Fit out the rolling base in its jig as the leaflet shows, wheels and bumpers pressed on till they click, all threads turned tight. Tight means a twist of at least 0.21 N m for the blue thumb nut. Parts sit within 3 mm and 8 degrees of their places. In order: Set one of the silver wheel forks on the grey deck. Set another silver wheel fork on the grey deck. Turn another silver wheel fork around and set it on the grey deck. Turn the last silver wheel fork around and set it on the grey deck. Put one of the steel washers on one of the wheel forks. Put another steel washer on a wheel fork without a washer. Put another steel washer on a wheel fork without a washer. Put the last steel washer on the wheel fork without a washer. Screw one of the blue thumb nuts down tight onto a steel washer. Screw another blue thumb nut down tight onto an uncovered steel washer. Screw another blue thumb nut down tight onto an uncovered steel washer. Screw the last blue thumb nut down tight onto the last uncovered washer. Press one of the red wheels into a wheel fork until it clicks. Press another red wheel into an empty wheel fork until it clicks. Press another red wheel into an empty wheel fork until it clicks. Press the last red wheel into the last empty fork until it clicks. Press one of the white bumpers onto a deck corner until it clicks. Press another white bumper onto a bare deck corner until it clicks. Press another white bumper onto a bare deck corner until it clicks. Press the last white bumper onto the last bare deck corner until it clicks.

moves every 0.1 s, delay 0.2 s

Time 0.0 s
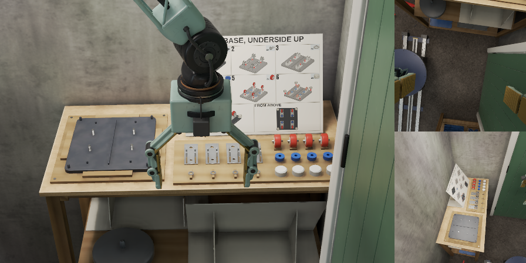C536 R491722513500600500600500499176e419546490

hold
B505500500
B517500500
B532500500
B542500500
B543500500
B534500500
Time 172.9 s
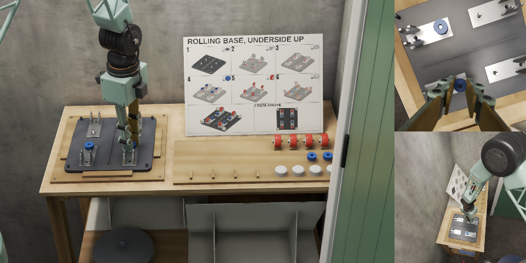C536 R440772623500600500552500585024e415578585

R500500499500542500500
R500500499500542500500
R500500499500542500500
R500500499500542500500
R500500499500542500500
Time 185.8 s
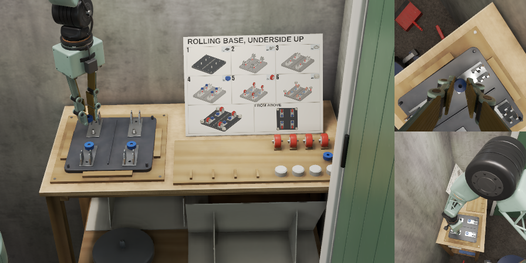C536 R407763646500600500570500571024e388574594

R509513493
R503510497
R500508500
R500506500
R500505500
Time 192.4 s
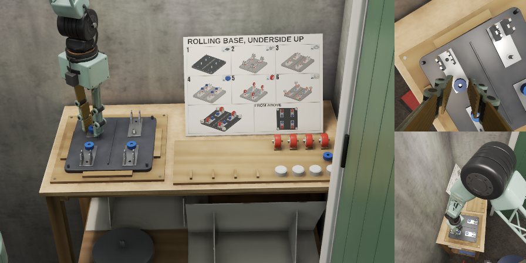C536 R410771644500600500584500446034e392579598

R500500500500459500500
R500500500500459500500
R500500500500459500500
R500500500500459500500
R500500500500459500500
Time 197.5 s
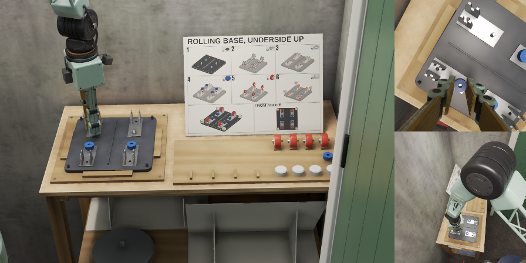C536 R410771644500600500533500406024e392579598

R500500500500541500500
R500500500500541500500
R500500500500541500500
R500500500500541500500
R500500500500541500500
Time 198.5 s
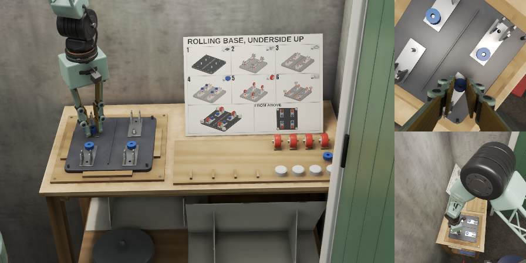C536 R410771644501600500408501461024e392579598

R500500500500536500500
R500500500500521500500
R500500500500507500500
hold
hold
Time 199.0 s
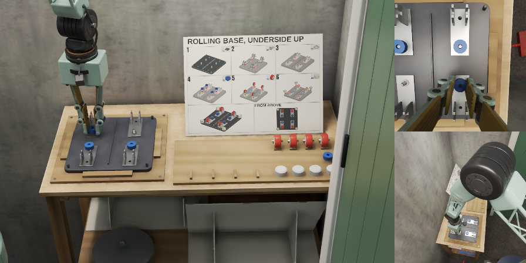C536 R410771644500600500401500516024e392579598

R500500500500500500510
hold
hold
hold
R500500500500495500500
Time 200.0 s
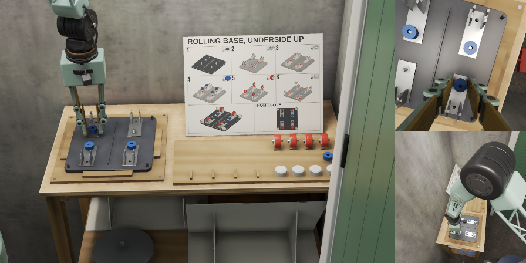C536 R410771644500600500401500483034e392580598

R500500500500459500500
R500500500500459500500
R500500500500459500500
R500500500500459500500
R500500500500459500500
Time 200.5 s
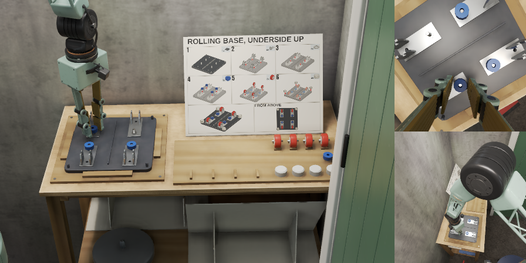C536 R410771644500600500441500420034e392579598

R500500500500459500500
R500500500500459500500
R500500500500460500500
R500500500500459500500
R500500500500459500500
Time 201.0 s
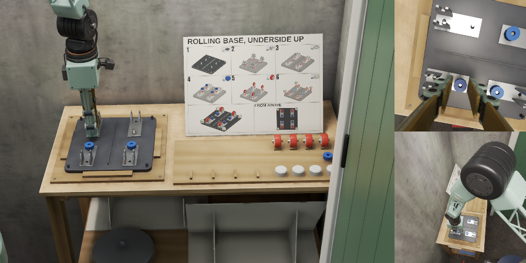C536 R410771644500600500512500401034e392579598

R500500500499459500500
R500500500499459500500
R500500500500459500500
R500500500500459500500
R500500500500459500500
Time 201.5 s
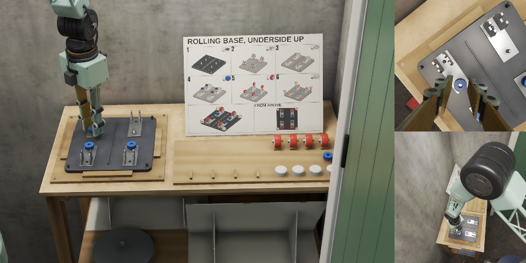C536 R410771644500600500577500436034e392580598

R500500500500459500500
R500500500500459500500
R500500500500459500500
R500500500500459500500
R500500500500459500500
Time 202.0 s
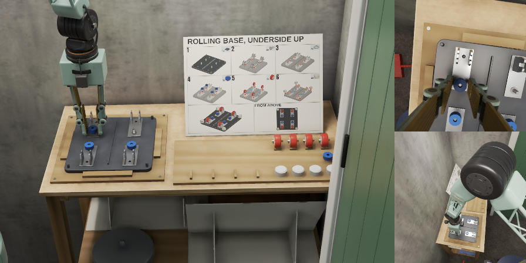C536 R410771644500600500600500506034e392579598

R500500500500459500500
R500500500500459500500
R500500500500459500500
R500500500500459500500
R500500500500459500500
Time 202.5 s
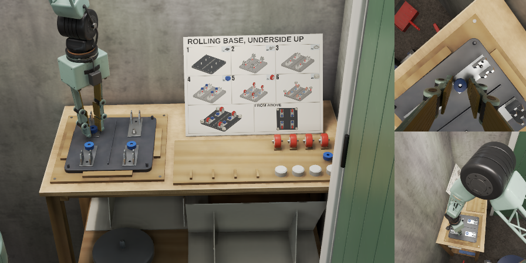C536 R410771644500600500574500567034e392580598

R500500500500459500500
R500500500500459500500
R500500500500459500500
R500500500500459500500
R500500500500459500500
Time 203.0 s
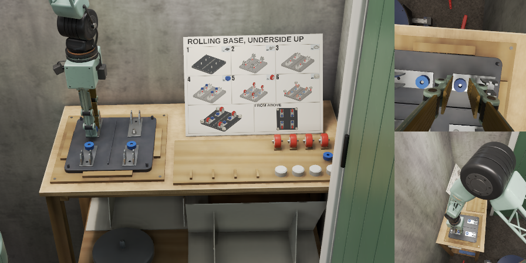C536 R410771644500600500500500600034e392580598

R500500500500461500500
R500500500500473500500
R500500500500489500500
R500500500500498500500
R500500500500500500480
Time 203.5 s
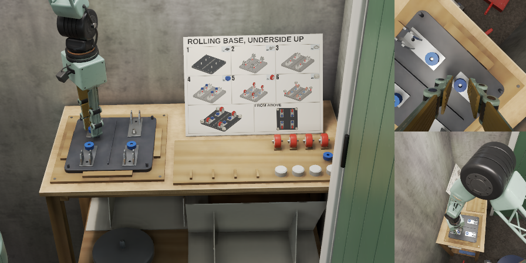C536 R410771644500600500442500581034e392580598

hold
hold
hold
hold
hold
R500500500500502500500
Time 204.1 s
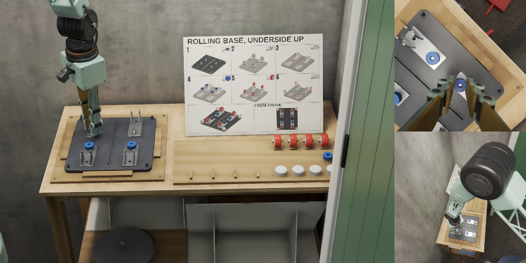C536 R410771644500600500441500581025e392580598

R500500500500514500500
R500500500500529500500
R500500500500539500500
R500500500500541500500
R500500500500541500500
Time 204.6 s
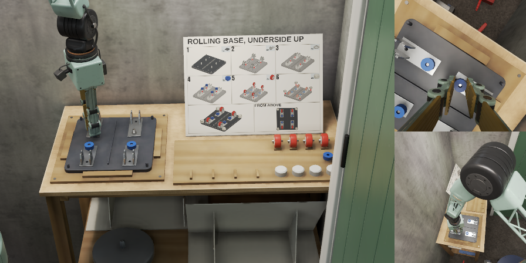C536 R410771644500600500466500594024e392580598

R500500500500541500500
R500500500500542500500
R500500500500541500500
R500500500500541500500
R500500500500541500500
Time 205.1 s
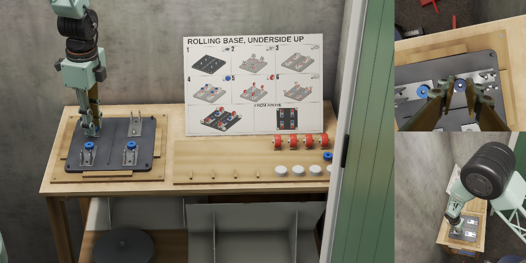C536 R410772644500600500541500591024e392580598

R500500500500541500500
R500500500500541500500
R500500500500541500500
R500500500500541500500
R500500500500541500500
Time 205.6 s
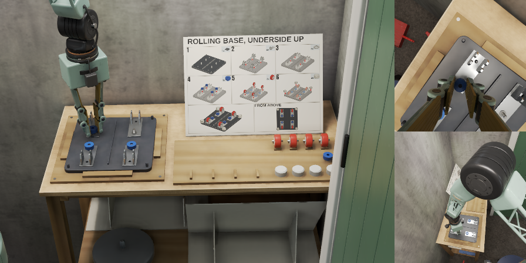C536 R410772644500600500592500539024e392580598

R500500500500541500500
R500500500500541500500
R500500500500541500500
R500500500500541500500
R500500500500541500500
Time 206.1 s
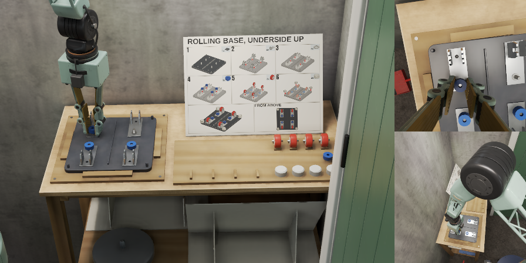C536 R410772644500600500594500466024e392580598

R500500500500541500500
R500500500500541500500
R500500500500541500500
R500500500500541500500
R500500500500541500500
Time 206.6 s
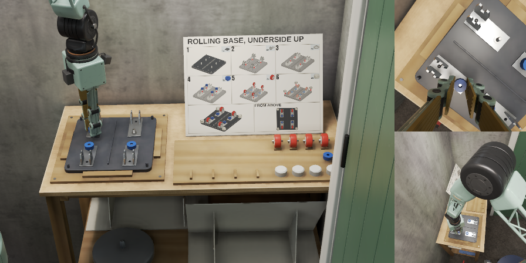C536 R410772644500600500551500414024e392580598

R500500500500541500500
R500500500500542500500
R500500500500542500500
R500500500500541500500
R500500500500541500500
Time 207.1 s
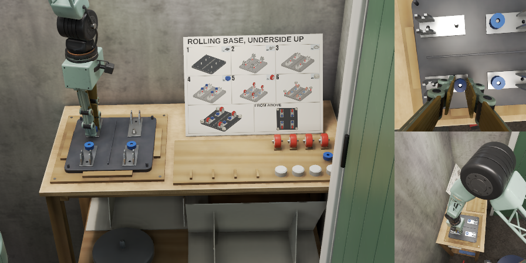C536 R410772644500600500471500404024e392580598

R500500500500541500500
R500500500500541500500
R500500500500541500500
R500500500500541500500
R500500500500541500500
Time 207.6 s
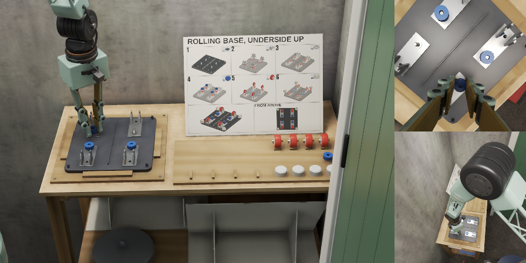C536 R410772644500600500417500444024e392580598

R500500500500541500500
R500500500500533500500
R500500500500517500500
R500500500500505500500
hold
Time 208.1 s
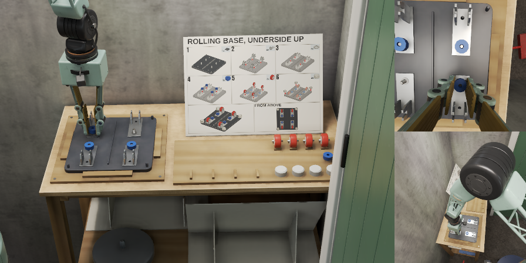C536 R410772644500600500401500515024e392580598

hold
R500500500500500500510
hold
hold
hold
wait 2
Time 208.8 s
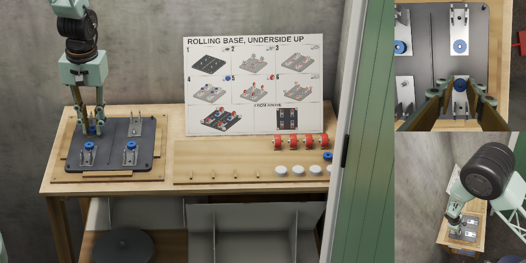C536 R410772644500600500401500517030e392580598

R500500500500492500500
R500500500500476500500
R500500500500464500500
R500500500500459500500
R500500500500459500500
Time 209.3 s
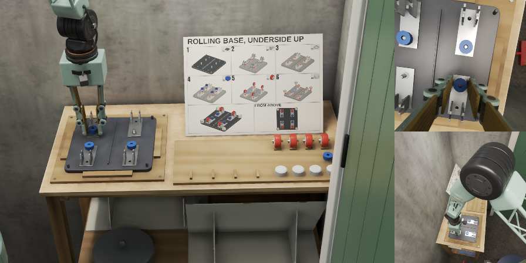C536 R410772644500600500400500502034e392580598

R500500500500459500500
R500500500500459500500
R500500500500459500500
R500500500500459500500
R500500500500459500500
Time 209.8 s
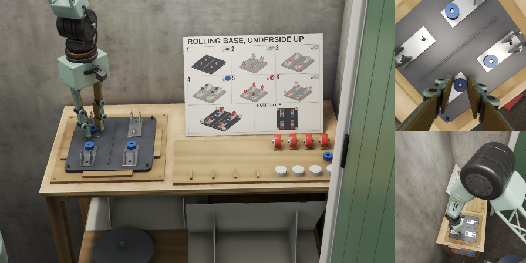C536 R410772644500600500431500427034e392580598

R500500500500459500500
R500500500500459500500
R500500500500459500500
R500500500499459500500
R500500500499459500500
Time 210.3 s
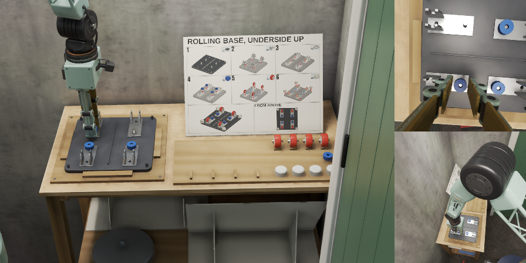C536 R410772644500600501500501400034e392580598

R500500500500459500500
R500500500500459500500
R500500500500459500500
R500500500500459500500
R500500500500459500500
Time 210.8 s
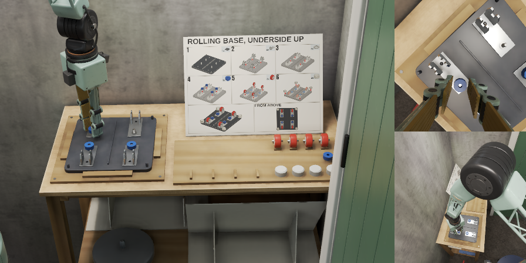C536 R410772644500600500568500427035e392580598

R500500500500459500500
R500500500500459500500
R500500500500459500500
R500500500500459500500
R500500500500459500500
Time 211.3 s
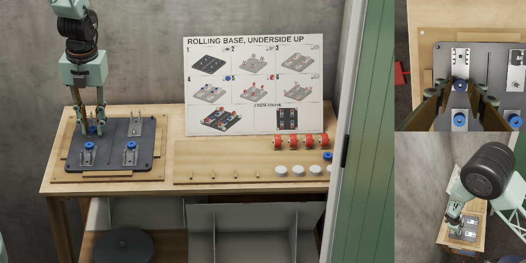C536 R410772644500600500600500494034e392580598

R500500500500459500500
R500500500500460500500
R500500500500459500500
R500500500500459500500
R500500500500459500500
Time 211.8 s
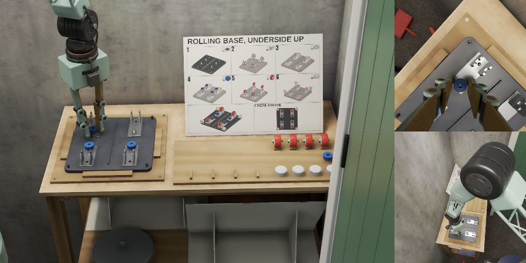C536 R410772644500600500577500564034e392580598

R500500500500459500500
R500500500500459500500
R500500500500460500500
R500500500500459500500
R500500500500459500500
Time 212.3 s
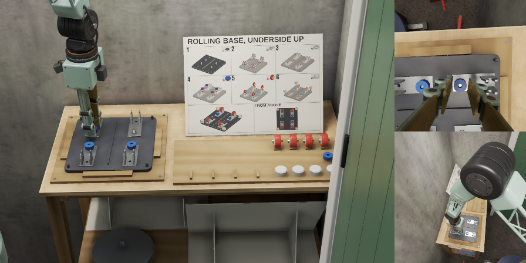C536 R410772644500600500512500599034e392580598

R500500500500459500500
R500500500500462500500
R500500500500476500500
hold
hold
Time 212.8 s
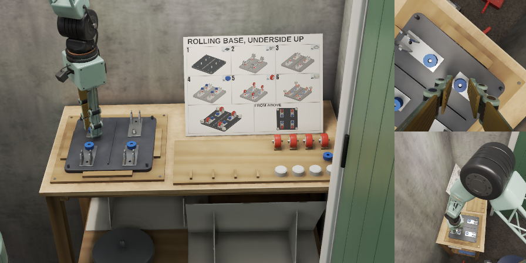C536 R410772644500600500448500586034e392580598

R500500500500501500480
hold
hold
hold
hold
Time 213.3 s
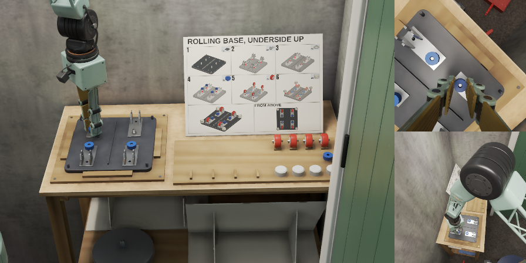C536 R410772644500600500442500581025e392580598

hold
R500500500500502500500
R500500500500516500500
R500500500500532500500
R500500500500540500500
R500500500500541500500
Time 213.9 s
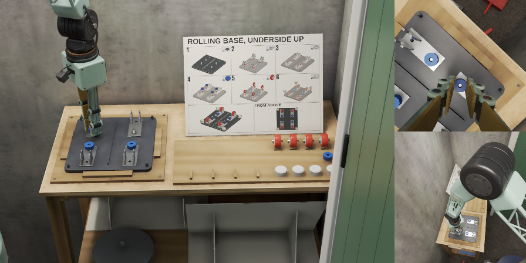C536 R410772644500600500449500586024e392580598

R500500500500541500500
R500500500500542500500
R500500500500542500500
R500500500500541500500
R500500500500541500500
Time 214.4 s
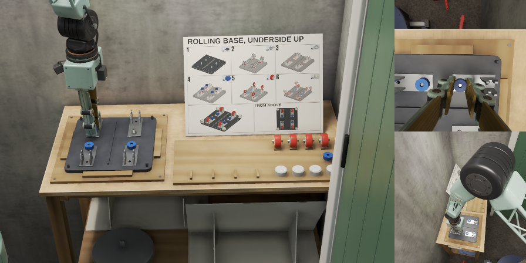C536 R410772644500600500522500598024e392580598

R500500500500541500500
R500500500500541500500
R500500500500541500500
R500500500500541500500
R500500500500541500500
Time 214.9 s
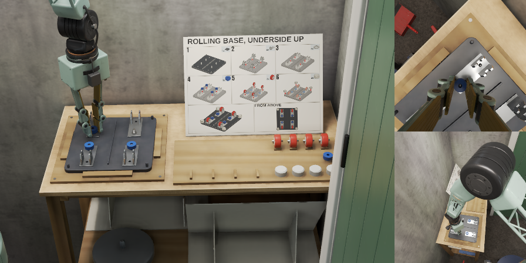C536 R410772644500600500583500556024e392580598

R500500500500541500500
R500500500500541500500
R500500500500541500500
R500500500500541500500
R500500500500541500500
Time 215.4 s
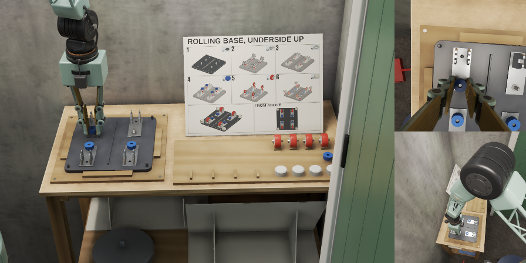C536 R410772644500600500599500484024e392580598

R500500500500541500500
R500500500500541500500
R500500500500541500500
R500500500500541500500
R500500500500541500500
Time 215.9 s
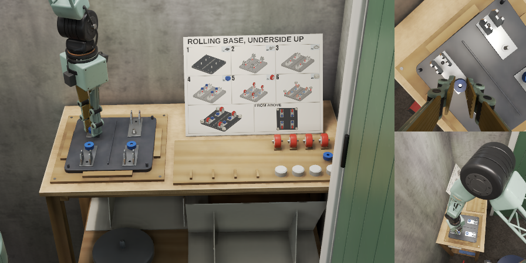C536 R410772644500600500561500421024e392580598

R500500500500541500500
R500500500500541500500
R500500500500541500500
R500500500500541500500
R500500500500541500500
